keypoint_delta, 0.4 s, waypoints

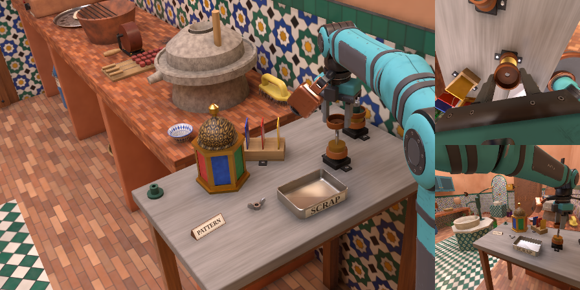R 238 705 1158, -1 100 0, 80 0 -60, 51. Camera 843, -6 54 84, 99 11 0

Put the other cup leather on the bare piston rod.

R501504497507500494491499506
